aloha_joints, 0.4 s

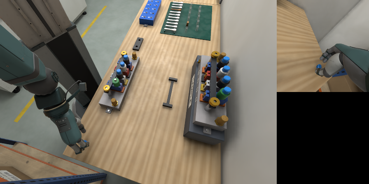R joints 28 77 112 -46 0, 453 -192 46, 0 0 -100, 88 -47 1, 33, tips 15 23 124, 21 71 125, 4 71 125. Torso joints 884. Base. Camera 679 -115 524, -37 34 -86, 73 68 -5
[0.489, 1.337, 1.955, -0.802, -0.002, 0.34, 0.015, 0.023, 0.124, 0.021, 0.071, 0.125, 0.004, 0.071, 0.125, 0.884, 0.000, 0.000, 0.000]

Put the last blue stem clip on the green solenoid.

[0.514, 1.367, 1.901, -0.776, 0.002, 0.34, 0.015, 0.023, 0.124, 0.021, 0.071, 0.125, 0.004, 0.071, 0.125, 0.884, 0.000, 0.000, 0.000]
